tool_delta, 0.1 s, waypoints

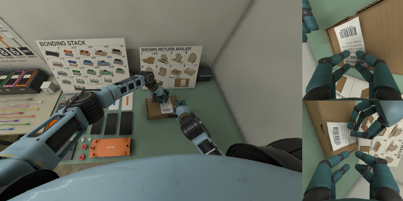R 154 553 293, -2 63 78, -1 -78 63, 12, tips 18 -15 131, 19 13 130, -19 14 131, -19 -15 131. L 83 602 371, 50 86 -7, -85 50 14, 12, tips 18 15 131, 19 -13 131, -19 -14 131, -19 13 131. Base. Head -7 59. Camera 1538, 0 86 52, 100 0 0

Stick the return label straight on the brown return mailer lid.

R455516519499500500504t500500500i500503500m500503500r500499500 L500507508500501499515t499515503i500500500m500500500r500524504 B500500500 E499498
